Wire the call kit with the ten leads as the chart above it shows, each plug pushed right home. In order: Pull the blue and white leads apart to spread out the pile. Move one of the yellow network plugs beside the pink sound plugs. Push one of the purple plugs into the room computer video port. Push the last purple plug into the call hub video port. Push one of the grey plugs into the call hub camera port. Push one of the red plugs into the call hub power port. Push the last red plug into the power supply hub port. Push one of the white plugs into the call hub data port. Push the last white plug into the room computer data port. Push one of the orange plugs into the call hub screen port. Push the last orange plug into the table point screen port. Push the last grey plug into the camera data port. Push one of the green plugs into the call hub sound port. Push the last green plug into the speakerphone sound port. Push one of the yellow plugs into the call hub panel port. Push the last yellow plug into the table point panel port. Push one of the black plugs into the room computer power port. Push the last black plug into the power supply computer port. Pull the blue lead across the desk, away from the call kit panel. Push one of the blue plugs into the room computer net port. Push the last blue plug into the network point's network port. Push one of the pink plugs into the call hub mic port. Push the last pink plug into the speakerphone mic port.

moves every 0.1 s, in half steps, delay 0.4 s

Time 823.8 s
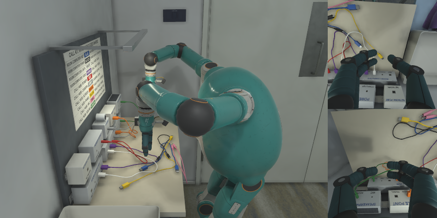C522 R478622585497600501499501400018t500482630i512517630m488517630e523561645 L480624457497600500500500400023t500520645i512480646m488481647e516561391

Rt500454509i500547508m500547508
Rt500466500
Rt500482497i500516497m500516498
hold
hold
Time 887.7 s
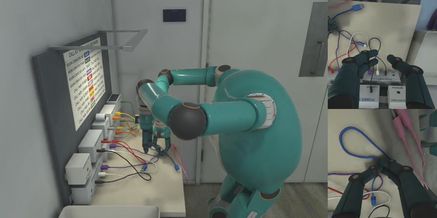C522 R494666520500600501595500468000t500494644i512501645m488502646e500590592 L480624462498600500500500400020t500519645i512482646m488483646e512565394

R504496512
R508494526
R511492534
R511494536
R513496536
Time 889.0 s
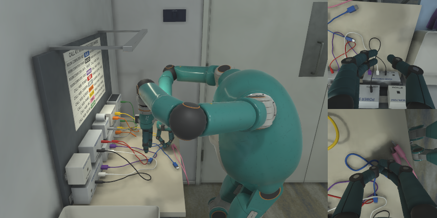C522 R498664535500600501595500468000t500496644i512500645m488500645e506587606 L480624462498600500500500400021t500520645i512481646m488482646e512565394

hold
hold
R502500512
R504500526
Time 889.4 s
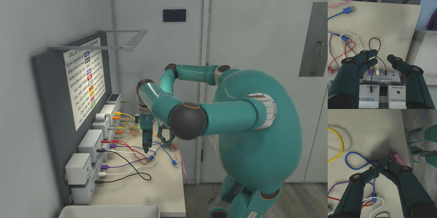C522 R500663538500600501595500468000t500496644i512500645m488500645e509586609 L480624462498600500500500400021t500520645i512481646m488482646e512565394

R507500536
R507500536
R507500534
R506500530
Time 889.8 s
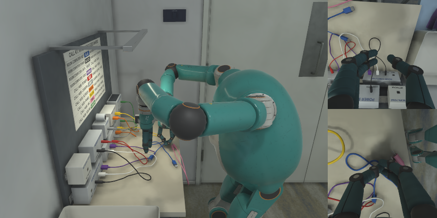C522 R500663540501600501595500468000t500496644i512500645m488500645e509586610 L480624462498600500500500400021t500520645i512481646m488482646e512565394

R504500518
hold
hold
R500500500
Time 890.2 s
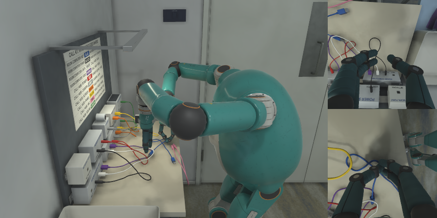C522 R501663547501600501595500468000t500496644i512500645m488500645e515584617 L480624462498600500500500400021t500520645i512481646m488482646e512565394

hold
hold
R500484510
R500468520e518468518
R503468534
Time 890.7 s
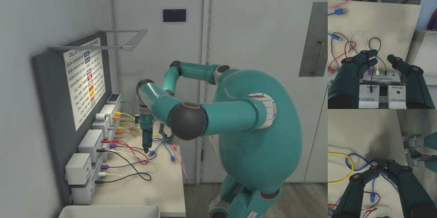C522 R502663549501600501595500468000t500496644i512500645m488500645e516584618 L480624462498600500500500400021t500520645i512481646m488482646e512565394

R505482542
R503504544
R501524538
R502538528
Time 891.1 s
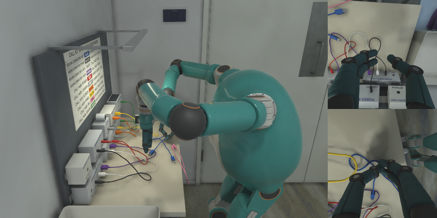C522 R502660551500600501595500468000t500496644i512500645m488500645e518581620 L480624462498600500500500400021t500520645i512481646m488482646e512565394

R500538518
R500526508
hold
hold
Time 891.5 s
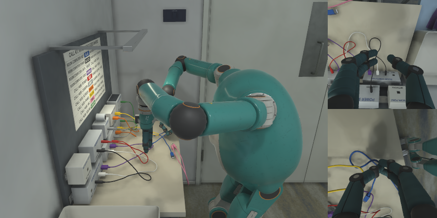C522 R502660559501600500595499468000t500496644i512500645m488500645e525578626 L480624462498600500500500400021t500520645i512481646m488482646e512565394

hold
hold
hold
hold
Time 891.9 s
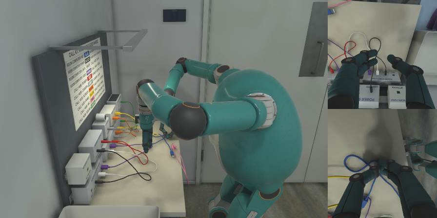C522 R502665562501600501595499468000t500496644i512500645m488500645e526581627 L480624462498600500500500400021t500520645i512481646m488482646e512565394

hold
hold
R494500490
R486502478
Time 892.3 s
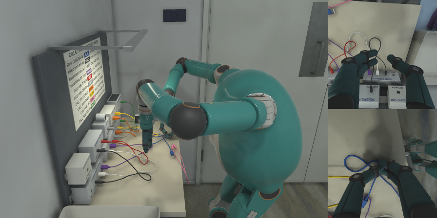C522 R502665562501600501595500468000t500496644i512500645m488500645e526581627 L480624462498600500500500400021t500520645i512481646m488482646e512565394

R480502470
R479502468
R479500468
R482500472
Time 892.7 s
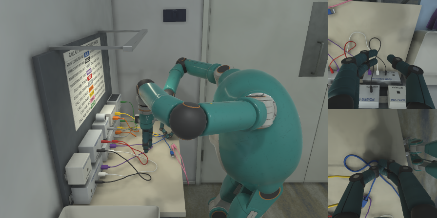C522 R502665561501600501595499468000t500496644i512500645m488500645e525581626 L480624462498600500500500400021t500520645i512481646m488482646e512565394

R488500484
hold
hold
hold
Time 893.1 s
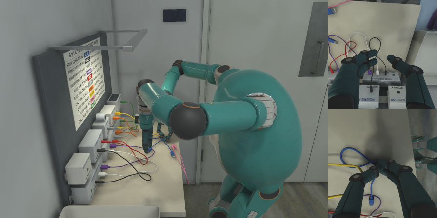C522 R498666555501600501595499468000t500496644i512500645m488500645e519583621 L480624462498600500500500400021t500520645i512481646m488482646e512565394

hold
Rt500527481i500480488m500479487
Rt500512492i500495495m500494495
Rt500492500i500512501m500511500
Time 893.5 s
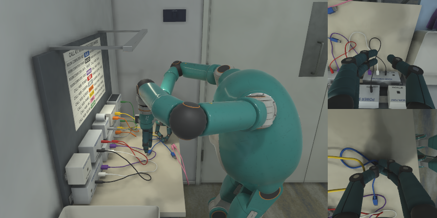C522 R496666553501600501595500468000t500496644i512500645m488500645e517584620 L480624462498600500500500400021t500520645i512481646m488482646e512565394

Rt500485502i500518502m500517501
Rt500482503i500520503m500519502
Rt500484503i500518503m500516502
R500502500t500488501i500513501m500510500
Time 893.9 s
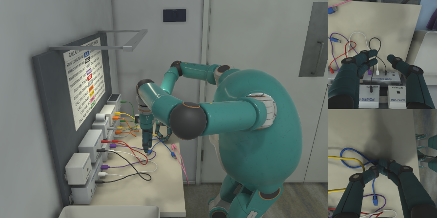C522 R496666553501600501595500468000t500496644i512501644m488502645e518584620 L480624462498600500500500400021t500520645i512481646m488482646e512565394

Rt500491501
Rt500497501i500503500m500502500
Rt500511497i500490498m500490498
Rt500524491i500479494m500479494
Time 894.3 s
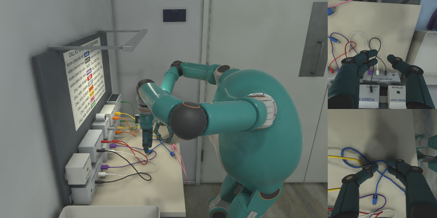C522 R496666552501600501595500468023t500481645i512520647m488522647e518584620 L480624462498600500500500400021t500520645i512481646m488482646e512565394

Rt500533482i500472488m500471489
Rt500523488i500480492m500479492
R500494500t500481508i500513505m500511505
R500472500t500476510i500518507m500514506
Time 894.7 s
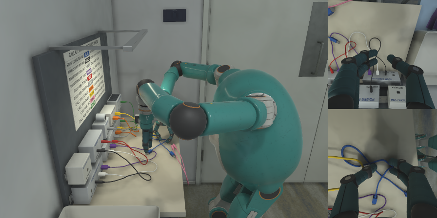C522 R496666552500600501595500468019t500483644i512518646m488520646e518584620 L480624462498600500500500400021t500520645i512481646m488482646e512565394

R498446500t500473509i500520506m500516505
R500436500t500490503i500514503m500510503
R502442500t500502499e506462504
R500466500t500506499m500501500
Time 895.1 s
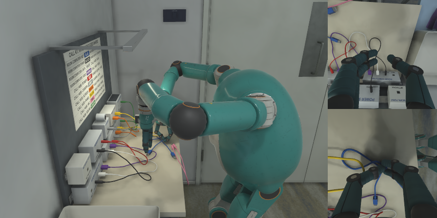C522 R496665553501600501595500468001t500493641i512510644m488512645e518584620 L480624462498600500500500400021t500520645i512481646m488482646e512565394

Ri500501500m500497499
R500500500i500499500m500495499
Ri500498499m500493498
Ri500498500m500493498
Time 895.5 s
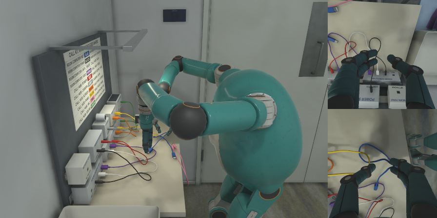C522 R496652552500600500595500468032t500477646i512525648m488527649e519577621 L480624462498600500500500400021t500520645i512481646m488482646e512565394

Ri500498500m500493498
Ri500498500m500494498
Rm500494498
Ri500499499
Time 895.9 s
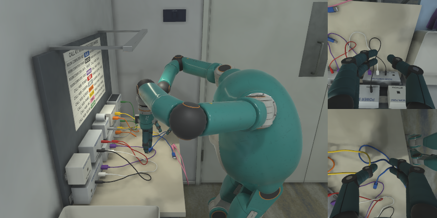C522 R496652552501600501595500468026t500480646i512522647m488523648e519576621 L480624462498600500500500400021t500520645i512481646m488482646e512565394

hold
Rm500499500
hold
R500498502i500499500m500501501
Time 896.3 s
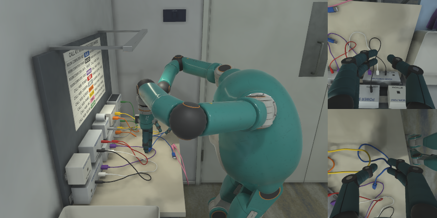C522 R496652552501600501595500468021t500480646i512520647m488517646e519576621 L480624462498600500500500400021t500520645i512481646m488482646e512565394

R502486506m500502501
R506472514m500503501
R512472526
R517484538i500498499m500503501
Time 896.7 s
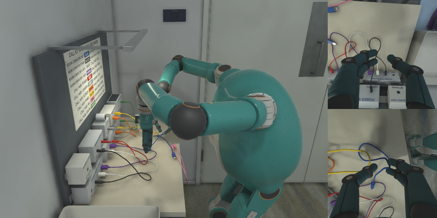C522 R496652552501600501595500468020t500480646i512519647m488515645e519576621 L480624462498600500500500400021t500520645i512481646m488482646e512565394

R517500544m500503501
R517514542
R515528536
R508538526
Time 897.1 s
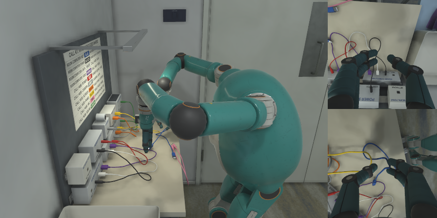C522 R498647557501600501595500468021t500480646i512519647m488517646e522573624 L480624462498600500500500400021t500520645i512481646m488482646e512565394

R504542518i500499500
R504540512
R502526506m500501500
hold
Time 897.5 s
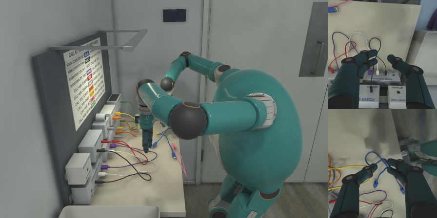C522 R501651565501600500595499468021t500480646i512518646m488519647e530572630 L480624462498600500500500400021t500520645i512481646m488482646e512565394

hold
hold
hold
hold
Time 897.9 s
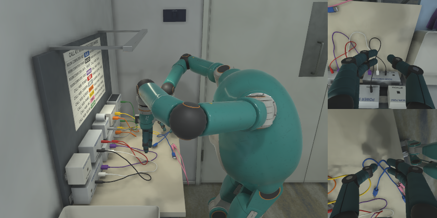C522 R502658567501600501595499468021t500480646i512518646m488519647e532576631 L480624462498600500500500400021t500520645i512481646m488482646e512565394

R496510498t500498499i500502500m500502500
R492520496t500490500i500512501m500512500
R490526496t500482500i500524500m500523499
R490524498t500481500i500528499m500527498
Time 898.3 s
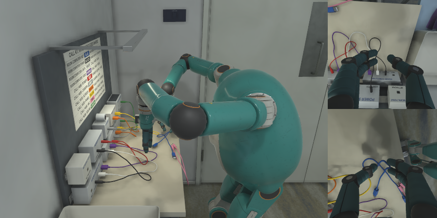C522 R502658567501600501595499468021t500480646i512518646m488519647e532576631 L480624462498600500500500400021t500520645i512481646m488482646e512565394

R492524498i500524498m500523498
R492522498i500516497m500515498
R496514498i500508498e492502496
Ri500502499m500501500
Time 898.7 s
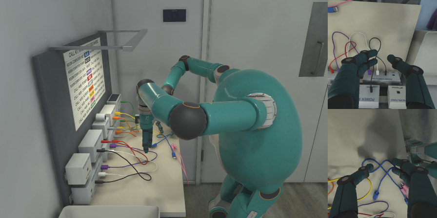C522 R500662566501600500595499468050t500468646i512534647m488534647e530578630 L480624462498600500500500400021t500520645i512481646m488482646e512565394

Rt500508499i500493501m500492501
Rt500519497i500483502m500481502
Rt500528493i500475500m500474500
Rt500523494i500479498m500478498
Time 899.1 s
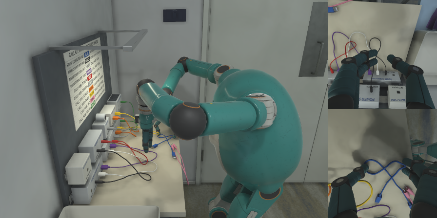C522 R499665566500600501595500468076t500459645i512552645m488553644e528580629 L480624462498600500500500400021t500520645i512481646m488482646e512565394

Rt500512498i500487498m500486498
Rt500475506i500511502m500510502 L500500500
Rt500466506i500519503m500518503
Ri500520502m500519502
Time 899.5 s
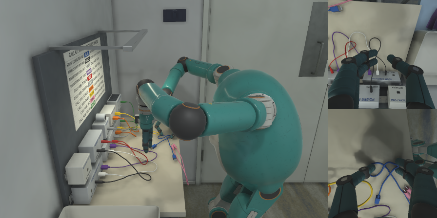C522 R499666566501600501595500468035t500481641i512532646m488533646e528580629 L480624462498600500500500400021t500520645i512481646m488482646e512565394

Rt500479500i500514500m500512500
Rt500488499
Rm500502499
R506496504t500497500i500501499m500499499
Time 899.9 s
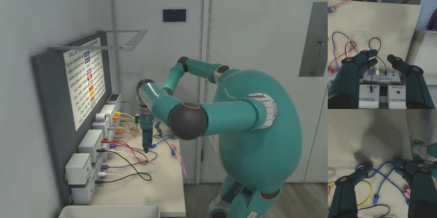C522 R499665566501600501595500468059t500464645i512539647m488540647e528580629 L480624462498600500500500400021t500520645i512481646m488482646e512565394

R520488508t500500501i500499499m500497499
R524472510t500505501i500498500m500496500
R516456508t500508500i500497500m500495500
R508446506t500507500i500497500m500495500
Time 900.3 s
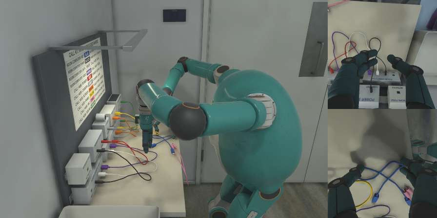C522 R499666566501600501595500468082t500450645i512548647m488549647e528580629 L480624462498600500500500400021t500520645i512481646m488482646e512565394

R504446506i500497500m500495500
R502460504t500502500i500497500m500496500
hold
Rm500497500
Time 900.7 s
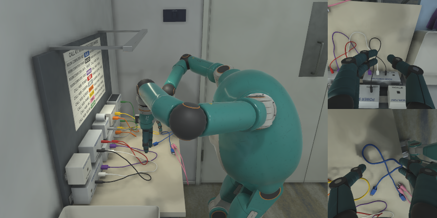C522 R503659568500600500595500468073t500455646i512545646m488545646e532576631 L480624462498600500500500400021t500520645i512481646m488482646e512565394

R500500500
hold
hold
Ri500500501
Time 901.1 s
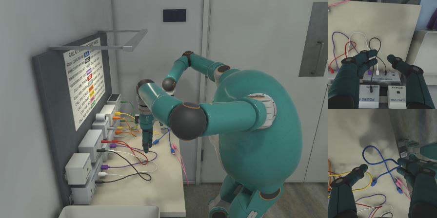C522 R503652568501600501595500468067t500457645i512541646m488541646e535572632 L480624462498600500500500400021t500520645i512481646m488482646e512565394

hold
Rm500499501
hold
hold
Rm500499500
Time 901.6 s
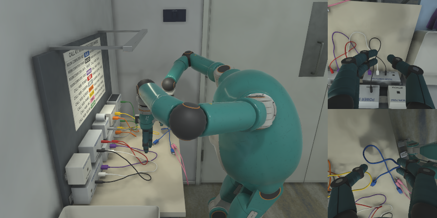C522 R503652568501600501595499468066t500457645i512541646m488540646e535572632 L480624462498600500500500400021t500520645i512481646m488482646e512565394

Ri500501499m500500499
hold
R500506500494500502500
R500516504484500504500
